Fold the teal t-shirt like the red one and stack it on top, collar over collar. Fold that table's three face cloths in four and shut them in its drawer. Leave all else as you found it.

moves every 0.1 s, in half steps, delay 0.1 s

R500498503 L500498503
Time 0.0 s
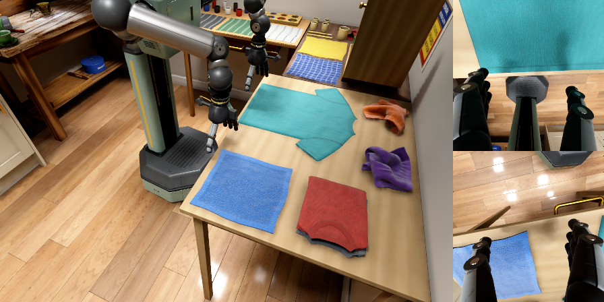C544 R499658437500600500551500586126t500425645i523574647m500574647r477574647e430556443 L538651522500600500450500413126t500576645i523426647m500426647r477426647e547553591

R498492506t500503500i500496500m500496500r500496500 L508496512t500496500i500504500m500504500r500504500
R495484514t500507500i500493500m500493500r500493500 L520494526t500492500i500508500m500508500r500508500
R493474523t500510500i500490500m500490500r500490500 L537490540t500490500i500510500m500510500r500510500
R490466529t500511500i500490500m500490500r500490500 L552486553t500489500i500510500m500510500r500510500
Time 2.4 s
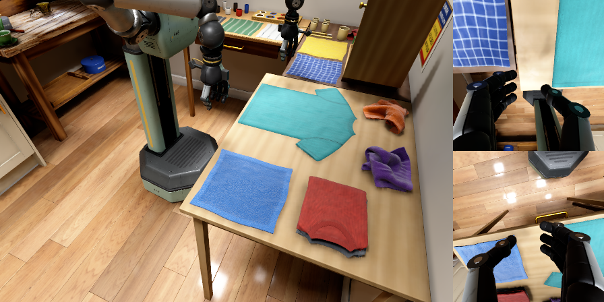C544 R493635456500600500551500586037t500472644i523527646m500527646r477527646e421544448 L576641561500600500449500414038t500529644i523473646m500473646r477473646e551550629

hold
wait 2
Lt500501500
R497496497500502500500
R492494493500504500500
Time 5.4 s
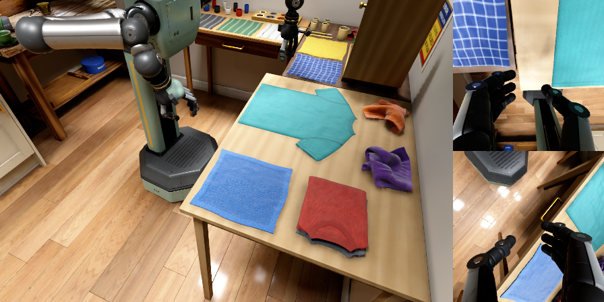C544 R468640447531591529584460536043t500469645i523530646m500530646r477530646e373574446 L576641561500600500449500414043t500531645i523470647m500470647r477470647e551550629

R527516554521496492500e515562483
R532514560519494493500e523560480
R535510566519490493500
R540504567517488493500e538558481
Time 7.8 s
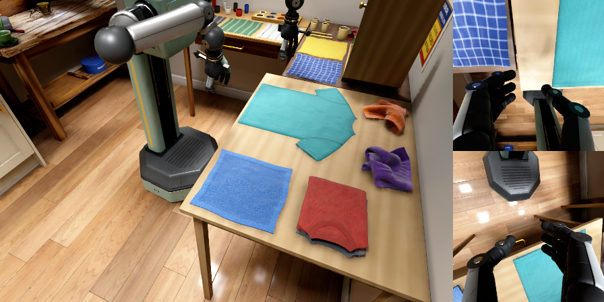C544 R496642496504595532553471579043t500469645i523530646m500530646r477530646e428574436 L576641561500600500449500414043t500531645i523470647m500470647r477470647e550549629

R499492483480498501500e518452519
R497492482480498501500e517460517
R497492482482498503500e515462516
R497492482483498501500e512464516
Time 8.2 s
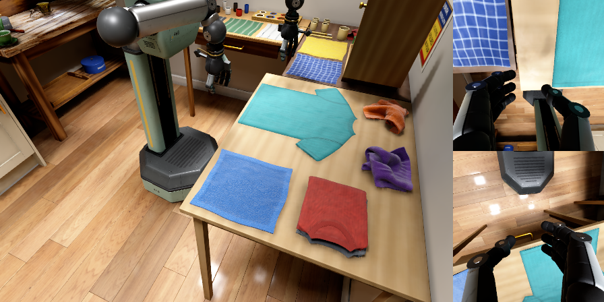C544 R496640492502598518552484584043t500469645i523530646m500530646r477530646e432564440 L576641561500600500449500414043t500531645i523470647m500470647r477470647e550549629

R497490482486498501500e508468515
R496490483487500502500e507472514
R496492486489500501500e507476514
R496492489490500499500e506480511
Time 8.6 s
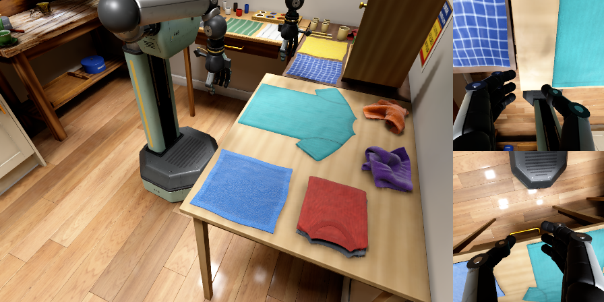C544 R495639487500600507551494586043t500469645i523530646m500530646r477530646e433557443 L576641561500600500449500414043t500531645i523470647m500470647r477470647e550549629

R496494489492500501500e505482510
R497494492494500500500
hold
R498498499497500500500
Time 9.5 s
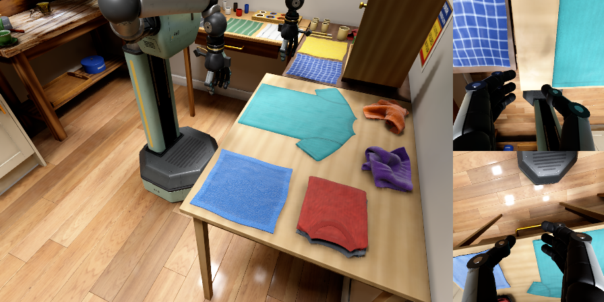C544 R495638484500600500551500586043t500469645i523530646m500530646r477530646e434553445 L576641561500600500449500414043t500531645i523470647m500470647r477470647e550549629

B510496504
L500500500500502500500 B521491508
B533486512
L503502494 B542482515
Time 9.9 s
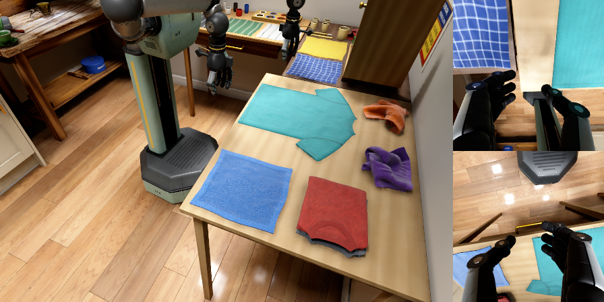C544 R498637482500600499550500587043t500469645i523530646m500530646r477530646e439553442 L578641560500600500450500414043t500531645i523470647m500470647r477470647e553549626

B548480518
B550479519
B549480519
B547481518
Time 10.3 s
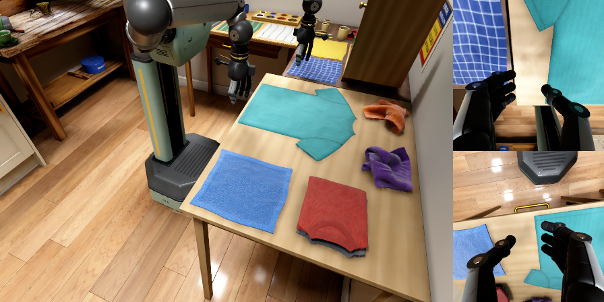C544 R517638467500600500546500589043t500469645i523530646m500530646r477530646e459553425 L593642549500600500454500411043t500531645i523470647m500470647r477470647e563549615

B540484515
B533486512
B521491508
B509496504
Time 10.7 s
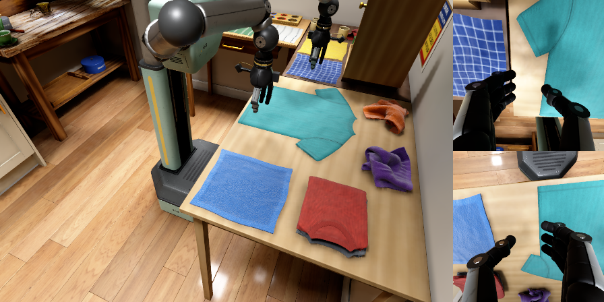C544 R535638456500600500541500591043t500469645i523530646m500530646r477530646e478553411 L606641542500600500458500409043t500531645i523470647m500470647r477470647e573549606

hold
hold
hold
hold
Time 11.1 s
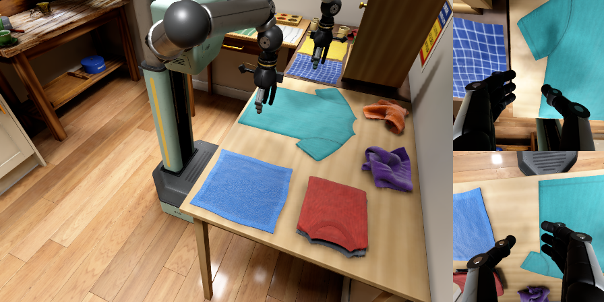C544 R536637456500600500540500591043t500469645i523530646m500530646r477530646e480553409 L607641542500600500459500409043t500531645i523470647m500470647r477470647e574549606

hold
hold
hold
hold
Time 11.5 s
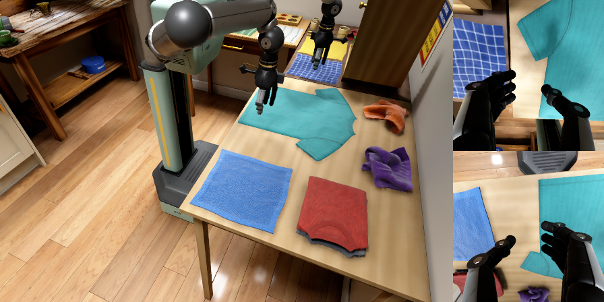C544 R537638455500600500541500591043t500469645i523530646m500530646r477530646e480553409 L608641541500600500459500409043t500531645i523470647m500470647r477470647e574549605

hold
hold
E511497
E529492
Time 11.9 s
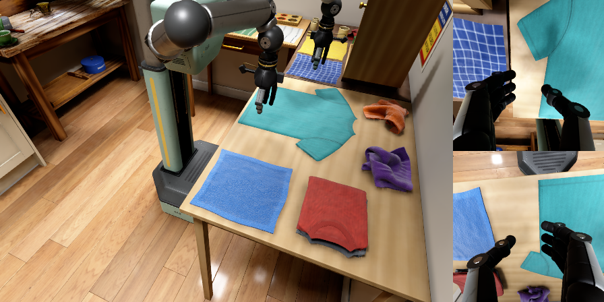C544 R536637455500600500541500591043t500469645i523530646m500530646r477530646e480553409 L607641541500600500459500409043t500531645i523470647m500470647r477470647e574549605

E542489
E538490
hold
hold
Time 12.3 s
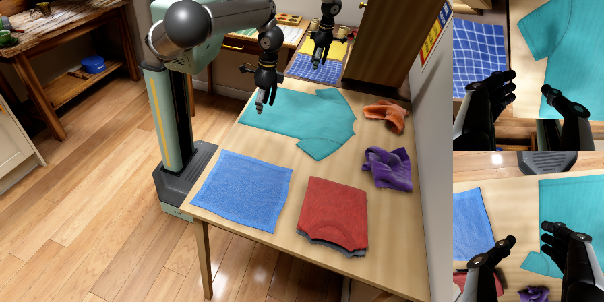C544 R536638455500600500541500591043t500469645i523530646m500530646r477530646e480553409 L607641541500600500459500409043t500531645i523470647m500470647r477470647e574549605

hold
hold
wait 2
R498498504 Li500501500m500501500r500501500
R501500521t500504500i500497500m500497500r500497500e513486513 L502502499t500496500i500504500m500504500r500504500
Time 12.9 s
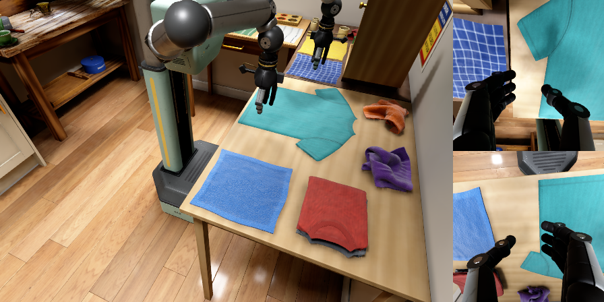C544 R536638455500600500541500591043t500469645i523530646m500530646r477530646e480553409 L607641541500600500459500409043t500531645i523470647m500470647r477470647e574549605

R506504541t500505500i500495500m500495500r500495500e525470529 L507504496t500495500i500505500m500505500r500505500
R511506564e538456547 L511506495i500505500m500505500r500505500
R514506579t500505500i500495500m500495500r500495500e552464550 L514510496t500495500i500505500m500505500r500505500
R513508586t500505500i500496500m500496500r500496500e561480549 L516510495i500502500m500502500r500502500
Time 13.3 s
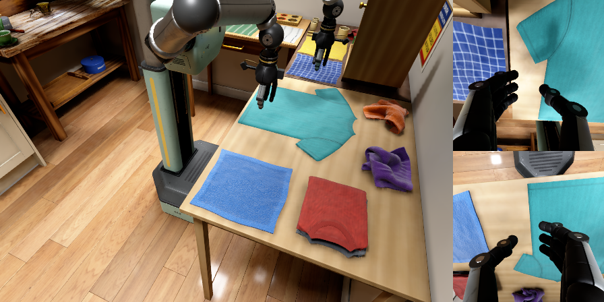C544 R538639465500600499541501591035t500473645i523525646m500525646r477525646e485547415 L609642540500600500459500409034t500527645i523475647m500475647r477475647e575550604

R515510585t500502500i500499500m500499500r500499500e562492546 L515510493t500491498i500505499m500505499r500505499
R514510583t500509497i500496499m500496499r500496499 L516510492t500498500i500501500m500501500r500501500
R514508583t500502500i500498500m500498500r500498500 L515510490t500496499i500503499m500503499r500503499
R514510583t500505499i500498500m500498500r500498500 L515512490t500502501i500499500m500499500r500499500
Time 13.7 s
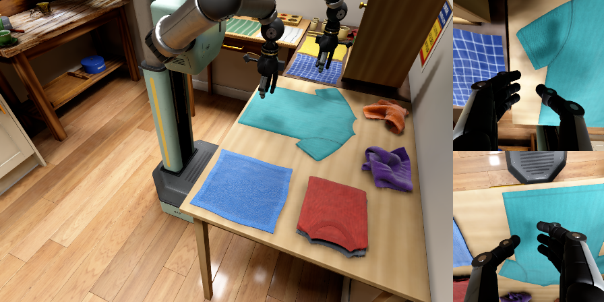C544 R542641481500600499541501591029t500477644i523523646m500523646r477523646e498543426 L613645539500600500459500409025t500522644i523478646m500478646r477479646e576551600

R515512585t500498502i500500501m500500501r500500501 L515512493
R514512583t500501500i500499500m500499500r500499500e553502563 L516512492500498500500
R514514583t500498501i500500501m500500501r500500501e550502565 L515512490
R513516581 L515514490
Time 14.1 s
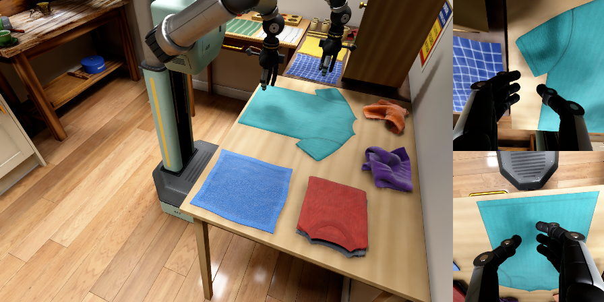C544 R546644502500600499541501591025t500479644i523521646m500521646r477521646e511544439 L618648537500600500460500409027t500523645i523478646m500478646r477478646e578553597

R513518581e551524563 L517516489499500498500
R513520581e549530564 L519518488
R514524579t500499500i500500499m500500499r500500499e543526565 L520520490
R513528577e539524570 L519522488
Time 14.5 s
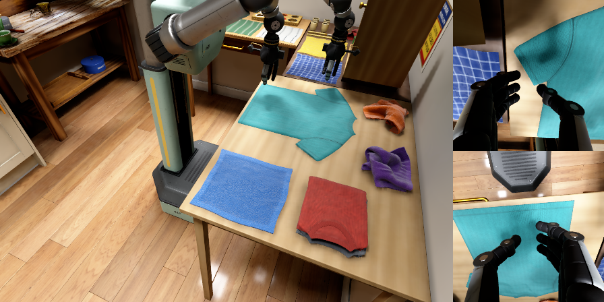C544 R549648520500600499541501591026t500478645i523521647m500521647r477521647e522548454 L622652535500600500460500409028t500523645i523478646m500478646r477478646e579556593

R511530575e533524572 L519524488
R510536574 L520524487e512530474
R510540569 L520526487e514538477
R507536550 L514524489e512532478
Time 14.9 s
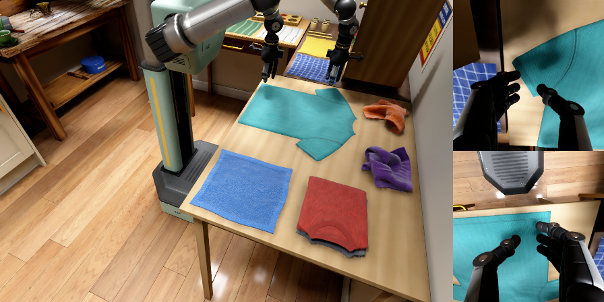C544 R552656537500600499540501591026t500477645i523521646m500521646r477521646e529553471 L627658532500600500459500409028t500523645i523478646m500478646r477478646e581561588

R504530528 L509520492
R499516510 L504508495
hold
hold
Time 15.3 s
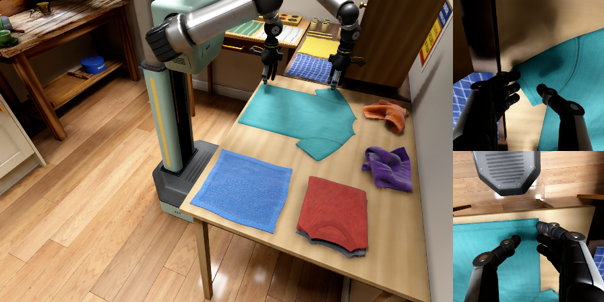C544 R553662543500600500541500591026t500477645i523521646m500521646r477521646e533557478 L630661531500600500459500409028t500523645i523478646m500478646r477478646e583565585

hold
hold
L497500499
L496500498
R498500497
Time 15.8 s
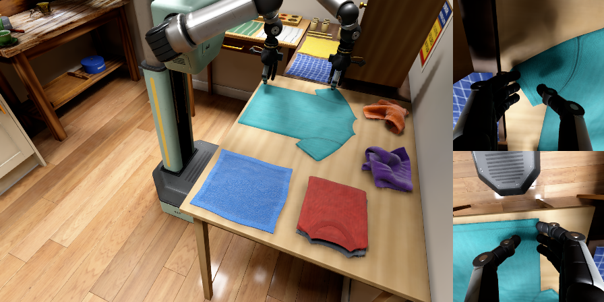C544 R553661542500600500541500591026t500477645i523521646m500521646r477521646e533557478 L629662531500600500460500409028t500523645i523478646m500478646r477478646e583565585

L496498498
R496498498
hold
hold
R500510500 L497510499
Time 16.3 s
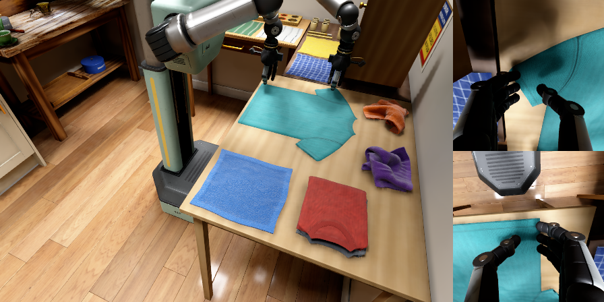C544 R553662542500600500540500591026t500477645i523521646m500521646r477521646e533557478 L629662531500600500460500409028t500523645i523478646m500478646r477478646e583565585

R502524499 L498522501
R502528499 L499526503
R500524500 L498524501
R499516498 L497514499
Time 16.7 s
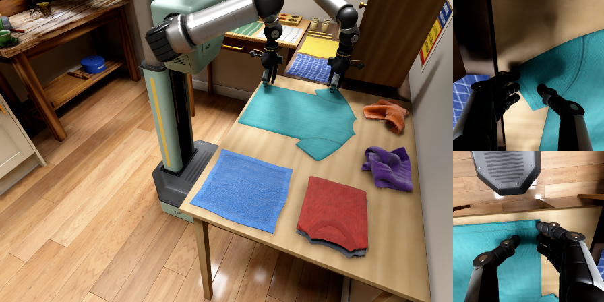C544 R554666542500600500540500591026t500477645i523521646m500521646r477521646e534560479 L629666531500600500459500409028t500523645i523478646m500478646r477478646e584567585

hold
L496498500
hold
hold
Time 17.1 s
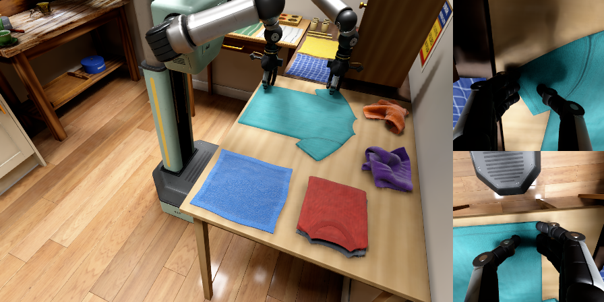C544 R554668542500600500540500591026t500477645i523521646m500521646r477521646e534562479 L629668531500600500459500409028t500523645i523478646m500478646r477478646e584568585

L499500498
R497502499 L497502499
R497504499 L497504499
R497504499 L497506499
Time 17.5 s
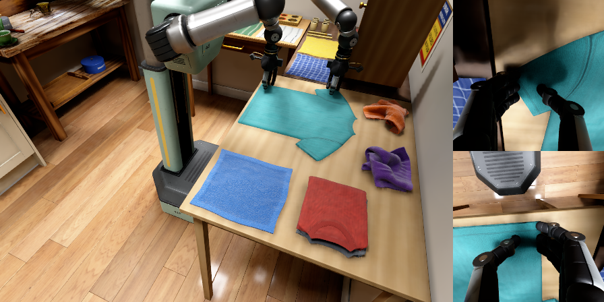C544 R554668542500600500540500591026t500477645i523521646m500521646r477521646e534562479 L629668531500600500460500409028t500523645i523478646m500478646r477478646e584569585

R497504499 Lm500500501
R499504498
R499506498 Lt500501500i500500501
Ri500500501m500500501r500500501
R497504499
Lt500501500
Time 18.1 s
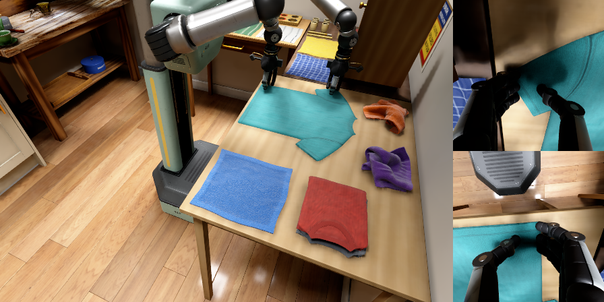C544 R554669542500600500541500591026t500477645i523520646m500520646r477521646e535562479 L629668531501600500460500409028t500523645i523478647m500478646r477478646e584569585

Ri500501501
hold
Ri500500501 Li500501500
R498504497t500503500i500497500m500496500r500496500 Lt500497500i500504500m500504500r500503500
R497504495t500505500i500495500m500495500r500495500 L496504498t500496500i500505500m500505500r500504500
Ri500495500m500495500r500495500 L495504496i500505500
R496504493t500505500i500495500m500495500r500495500 L494504494t500496500i500505500m500504500r500504500
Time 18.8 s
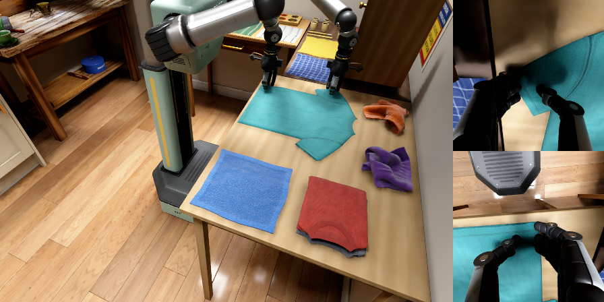C544 R554669542500600500540500591020t500480645i523517646m500517647r477517646e535562478 L629668531501600500460500409022t500522645i523482647m500481646r477480646e584569585

R494504494t500505500i500495500m500495500r500495500 L494504494t500496500i500505500m500504500r500504500
R494504494t500505500i500495500m500495500r500495500 L494504494t500496500i500505500m500504500r500504500
R496504493t500505500i500495500m500495500r500495500 Lt500496500i500505500m500504500r500504500
R496504493t500505500i500496500m500495500r500496500 L495504496t500496500i500505500m500504500r500504500
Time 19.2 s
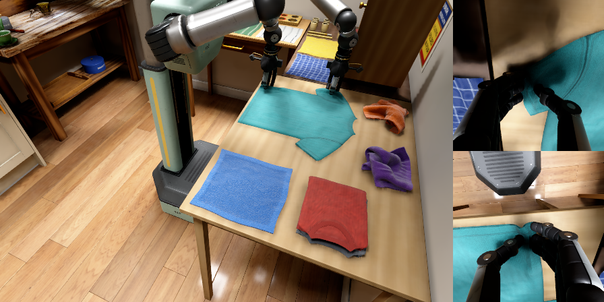C544 R554669541500600500541500591010t500484645i523512646m500512647r477512646e534562478 L629668530501600500460500409014t500518644i523487646m500486646r477485646e584569584

Rt500505500i500496500m500495500r500496500 L495506496t500496500i500505500r500504500
R495504496t500505500i500496500m500495500r500496500 L495506496t500496500i500504500m500504500r500504500
R494504494t500505500i500496500m500495500r500496500 L495504496t500496500i500504500r500504500
R494504494t500505500i500496500m500495500r500496500 L495506496i500504500m500503500r500504500
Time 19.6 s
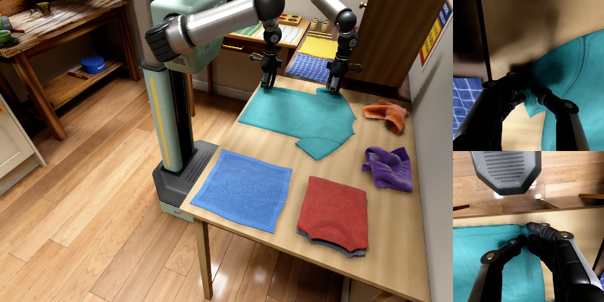C544 R553669540500600500541500591001t500489645i523507646m500507647r477507646e534562477 L629668529501600500459500409006t500514644i523492646m500490646r477489646e584569584

Rt500505500i500496500m500497500r500495500 L495506496t500496500i500504500m500503500r500504500
Rt500501499i500495500m500499499r500495500 Li500504501m500503501r500504501
Rt500502499i500498500m500497499r500497500 Lt500496501i500504501m500503501r500505501
Rt500511495i500496498m500492497r500496498 Li500504500m500504500r500505500
